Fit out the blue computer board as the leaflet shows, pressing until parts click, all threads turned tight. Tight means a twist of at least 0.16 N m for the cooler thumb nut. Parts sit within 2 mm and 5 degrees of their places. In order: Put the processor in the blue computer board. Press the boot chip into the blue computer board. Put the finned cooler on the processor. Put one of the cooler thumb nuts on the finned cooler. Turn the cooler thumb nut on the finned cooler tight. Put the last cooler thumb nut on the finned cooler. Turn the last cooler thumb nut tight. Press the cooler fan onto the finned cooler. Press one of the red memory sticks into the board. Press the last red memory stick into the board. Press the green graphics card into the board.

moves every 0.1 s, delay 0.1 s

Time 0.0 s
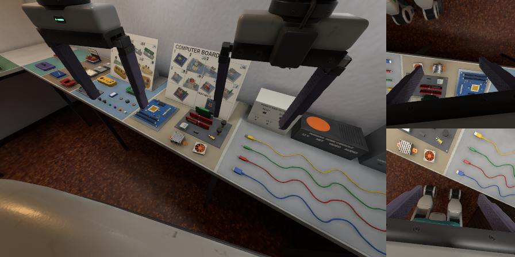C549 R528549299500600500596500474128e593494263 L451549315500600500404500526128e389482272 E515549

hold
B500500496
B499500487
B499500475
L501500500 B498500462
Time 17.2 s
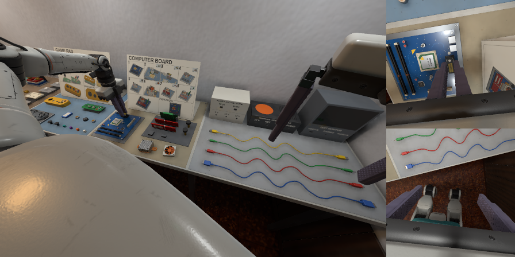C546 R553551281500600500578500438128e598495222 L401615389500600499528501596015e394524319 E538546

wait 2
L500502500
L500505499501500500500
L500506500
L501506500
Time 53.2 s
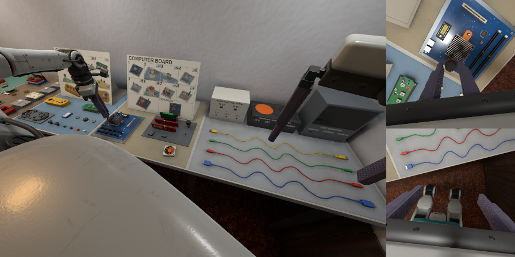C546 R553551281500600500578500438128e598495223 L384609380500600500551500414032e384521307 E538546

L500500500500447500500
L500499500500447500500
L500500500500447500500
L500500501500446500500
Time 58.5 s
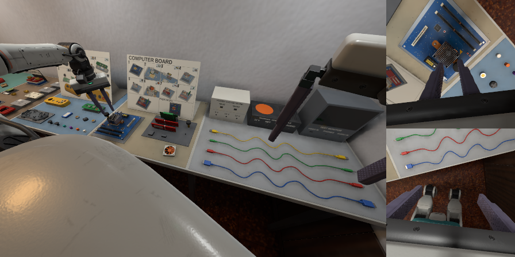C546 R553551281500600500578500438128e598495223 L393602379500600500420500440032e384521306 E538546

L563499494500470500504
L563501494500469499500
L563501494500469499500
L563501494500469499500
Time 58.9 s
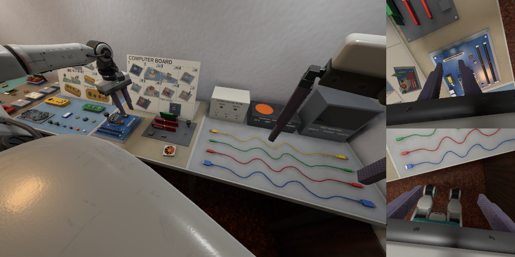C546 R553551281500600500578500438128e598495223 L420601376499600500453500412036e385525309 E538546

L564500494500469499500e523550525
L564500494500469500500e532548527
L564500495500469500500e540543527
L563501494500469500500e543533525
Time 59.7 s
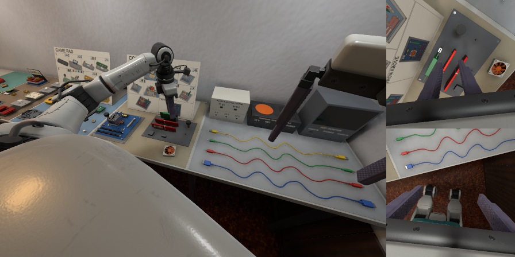C546 R553551281500600500578500438128e598495223 L475602370499600500543500410036e415554331 E538546

L537513497500480499500e526504508
L520513498500488499500
L507509499
L501505500501499499500
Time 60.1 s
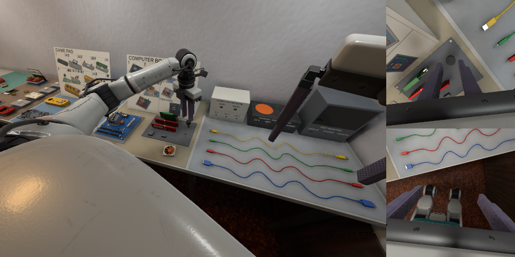C546 R553551281500600500578500438128e598495222 L492607368499600500568500427036e427555335 E538546

hold
L500500500500500500500
L500500500
hold
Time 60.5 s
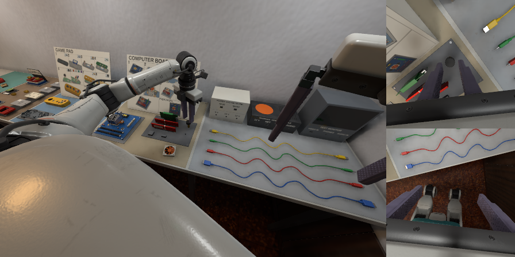C546 R553551281500600500579500438128e598495222 L492608368500600500569501427036e427556335 E538546

L500501500
L500507501
L500513502500500499500
L500514502
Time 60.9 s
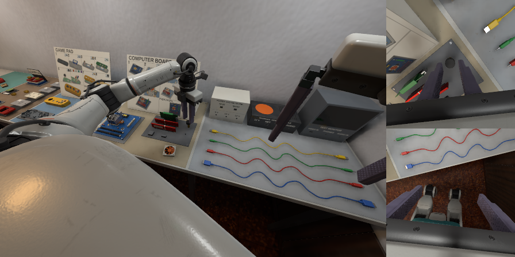C546 R553551281500600500578500438128e598495223 L492610369500600500569500427036e427556335 E538546

L500511501
L500507500
L500502500
hold
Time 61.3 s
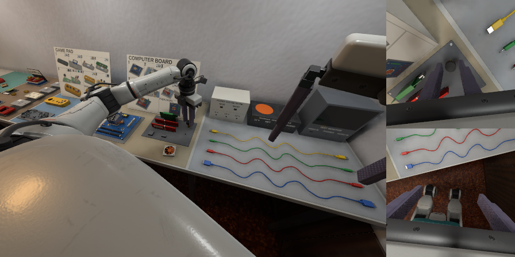C546 R553551281500600500578500438128e598495222 L492614369500600500569500427036e426558334 E538546

L500499500500500500464
hold
hold
hold
hold
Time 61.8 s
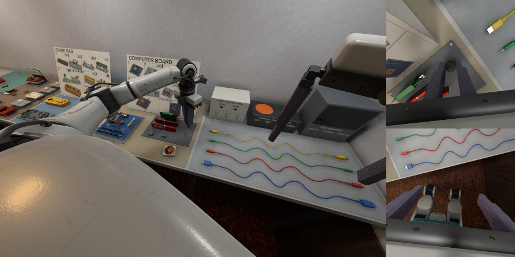C546 R553551281500600500578500438128e598495222 L492614369500600500569500427023e426558334 E538546

hold
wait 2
L500487500
L498472500500497500500
L491462501500484500500
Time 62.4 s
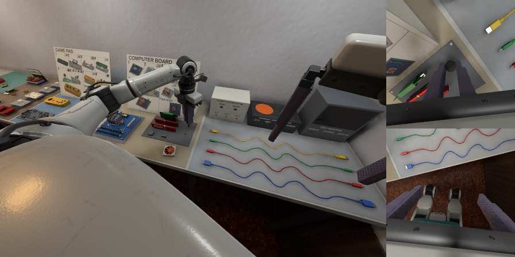C546 R553551281500600500578500438128e598495222 L492610369500600500569500428023e427557334 E538546

L483461501500470500500e488478502
L471466501499460500500e476472498
L462475501499456500500e470478493
L456486502499455500500
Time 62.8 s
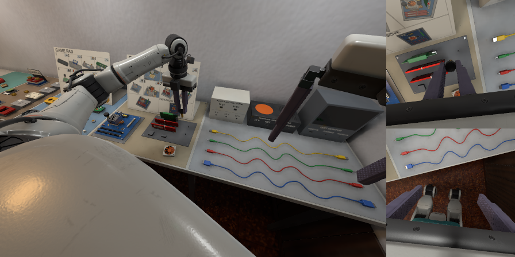C546 R553551281500600500579500438128e598495223 L482595370501600500595500468023e421549334 E538546

L453493502499455501500
L451497502500455501500
L452499502500455500500
L452500503500455500500
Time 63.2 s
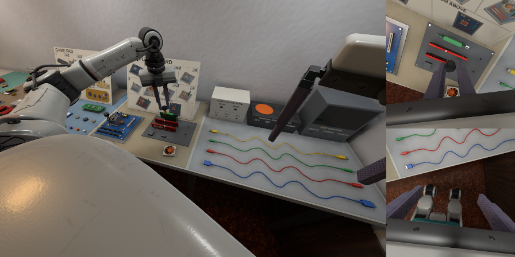C546 R553551281500600500578500438128e598495222 L462592371500600501594500535023e405543328 E538546

L452500503499455500500
L452500503499455501500
L452500502500455501500
L451500502500455501500
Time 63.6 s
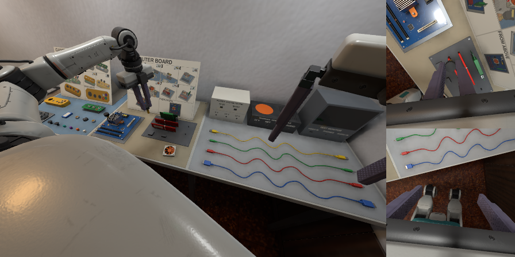C546 R553551281500600500578500438128e598495222 L441592372500600500551500586023e393537318 E538546

L451501502500456500500
L452502503500456500500
L453504503500455501500
L455511502500455501500
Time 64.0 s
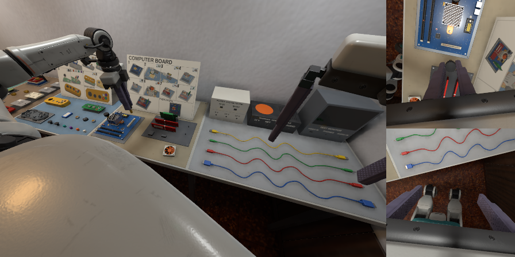C546 R553551281500600500578500438128e598495222 L420592373500600500485500599023e384530309 E538546

L460518502501458500500
L472523501500467500500
L484524501500478500500
L494519501500489501500
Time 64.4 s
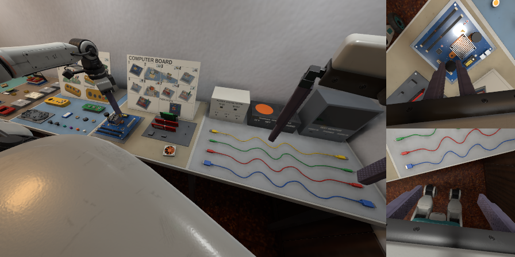C546 R553551281500600500578500438128e598495223 L405601374500600500434500576023e381525303 E538546

L498511500
hold
L500501500500500500500
hold
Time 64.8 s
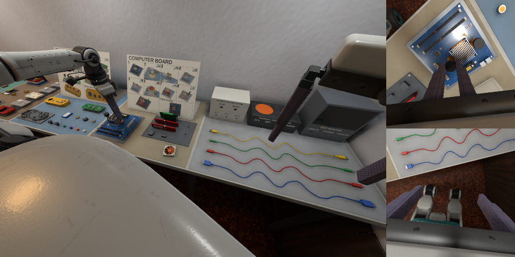C546 R553551281500600500578500438128e598495222 L404605374499600500430500571023e381525304 E538546

hold
L501503500500500499500
L501506499
L501508499
L500507499
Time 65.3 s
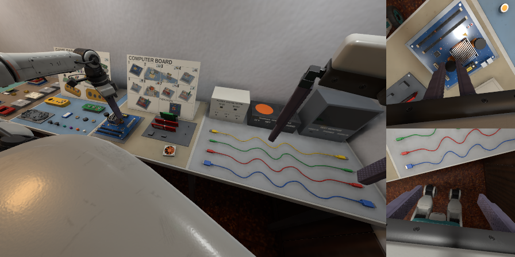C546 R553551281500600500578500438128e598495222 L404607374500600500430500571023e381525304 E538546

L500505500
hold
hold
L501501500501525500500
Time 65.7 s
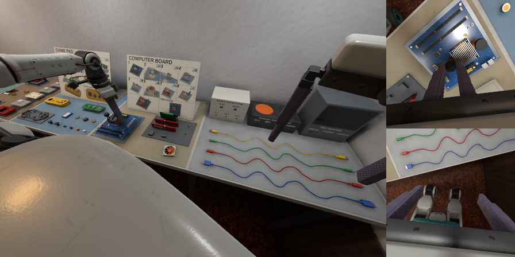C546 R553551281500600500578500438128e598495223 L404608374500600500430500571023e381526304 E538546

L501501500501549500500
L501501500501558500500
L501501500501560500500e499504500
L501501500501560500500
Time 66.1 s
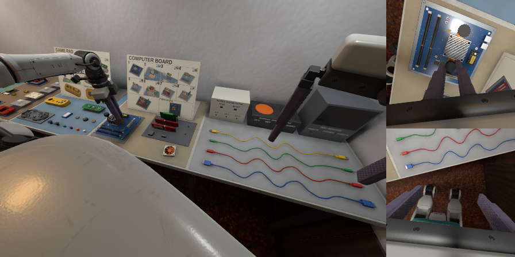C546 R553551281500600500578500438128e598495223 L404608374501600500491500600023e381525304 E538546

L501501500501560500500
L501501500501560500500
L501500500501560500500
L501500500501560500500
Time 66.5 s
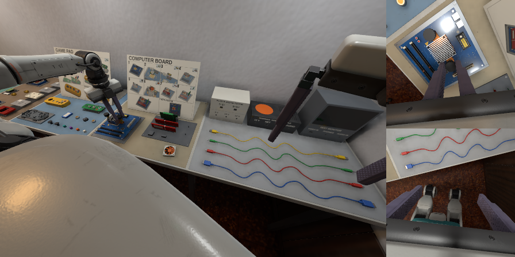C546 R553551281500600500578500438128e598495223 L404608374500600500572500569023e381527304 E538546

L501500500501560499500
L501500500501559499500
L501500500501559499500e499503500
L501500500500560499500
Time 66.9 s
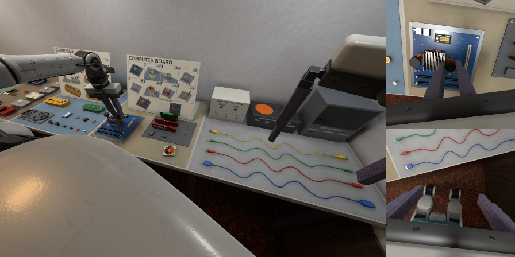C546 R553551281500600500578500438128e598495222 L404608374500600500599500487023e381526304 E538546

L501500500500560500500
L501500500500559500500
L501500500500559500500
L501500500500559500500
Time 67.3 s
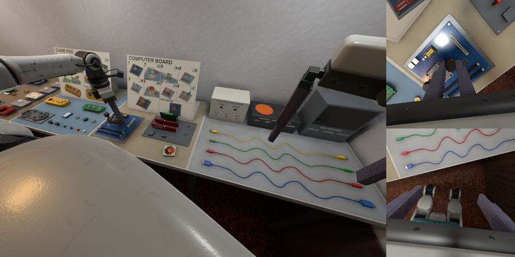C546 R553551281500600500578500438128e598495222 L404609374500600500552500414023e381527304 E538546

L501500500500560500500
L501500500500560500500
L501500500500559500500e499504499
L501500500500559500500
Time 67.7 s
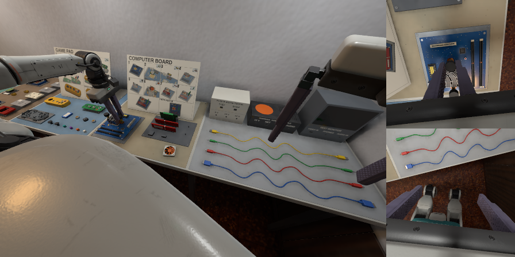C546 R553551281500600500578500438128e598495222 L404609374500600500465500406023e381527304 E538546

L501500500501560500500
L501500500501560500500
L501500500500555500510
L501500500500536500509
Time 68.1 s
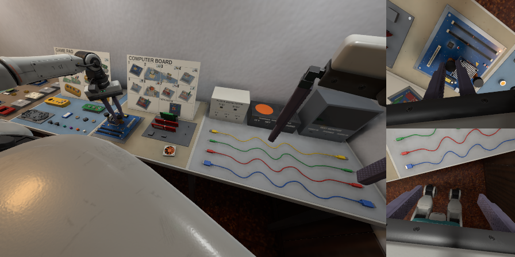C546 R553551281500600500578500438128e598495222 L404609374500600500405500468023e381527303 E538546

L501500500500516499500
hold
L500500500500501500500
L499500500
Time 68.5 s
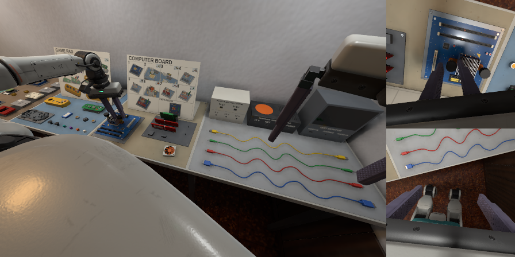C546 R553551281500600500578500438128e598495222 L404609374501600500400501492032e381527304 E538546

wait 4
L500500500500475500500
L499500500500450500500
L499500500500442500500
L500500500500441500500e500502501
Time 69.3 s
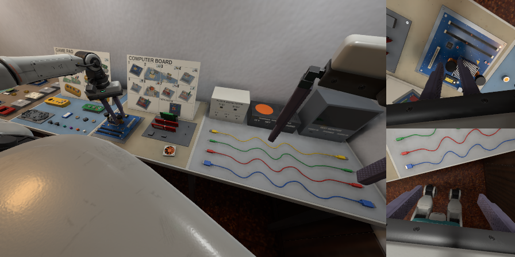C546 R553551281500600500578500438128e598495222 L404609374500600500410500456032e381527304 E538546

L500500500500441499500
L500500501500441499500
L500500500499441500500
L500500500499441500500
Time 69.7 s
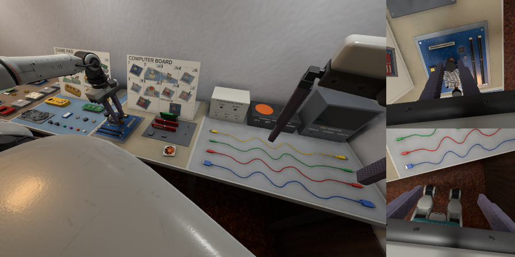C546 R553551281500600500578500438128e598495223 L404609374501600500477501403032e381527303 E538546

L500500500500441500500
L500500500500441500500e499501498
L500500500500441500500
L500500500500441500500
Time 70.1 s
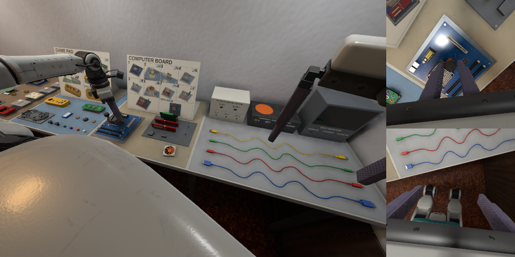C546 R553551281500600500578500438128e598495223 L404608374500600500561500421032e381527304 E538546

L500500500500441500500
L500499500500441500500
L500500500500441500500
L500500500500441500500e499502499
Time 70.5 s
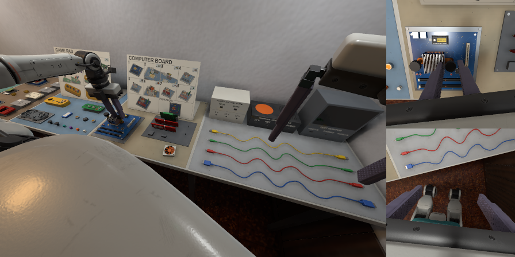C546 R553551281500600500578500438128e598495222 L404608374500600500600500498032e381526304 E538546

L500500500500441500500
L500500500500442499500
L500500500499442500500
L500500500499441500500
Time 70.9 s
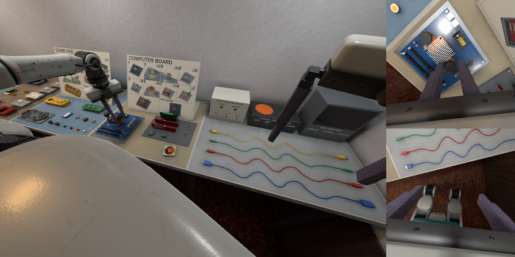C546 R553551281500600500579500438128e598495222 L404609374501600500565499576032e381526303 E538546

L500501500500441500500
L500500500500441500500
L500499500500441500500
L500500500500445500468e500502501
